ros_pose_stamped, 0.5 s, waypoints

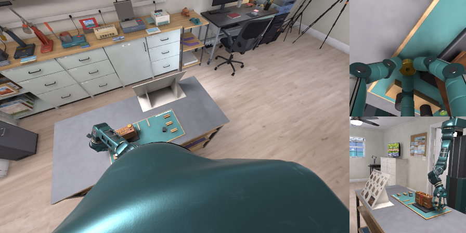R 450 327 50, -1 0 -100, 18 -98 0, 19, tips 0 -18 153, 15 9 152, -16 9 153. Base. Camera 93 -23 858, 46 -18 -87, -35 -94 0
pose: {position: {x: 0.4497, y: 0.3268, z: 0.0495}, orientation: {x: 0.996, y: 0.090, z: -0.004, w: 0.001}}
gripper: {position: 0.0191}
thumb: {thumb_x: 0.0000, thumb_y: -0.0177, thumb_z: 0.1526}
index: {index_x: 0.0151, index_y: 0.0087, index_z: 0.1523}
middle: {middle_x: -0.0159, middle_y: 0.0092, middle_z: 0.1528}
base: {forward: 0.0000, left: 0.0000, turn_left: 0.000}

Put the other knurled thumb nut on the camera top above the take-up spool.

pose: {position: {x: 0.4675, y: 0.3124, z: 0.1633}, orientation: {x: 0.996, y: 0.062, z: 0.047, w: -0.035}}
gripper: {position: 0.0044}
thumb: {thumb_x: 0.0000, thumb_y: -0.0082, thumb_z: 0.1484}
index: {index_x: 0.0024, index_y: 0.0017, index_z: 0.1459}
middle: {middle_x: -0.0026, middle_y: 0.0016, middle_z: 0.1456}
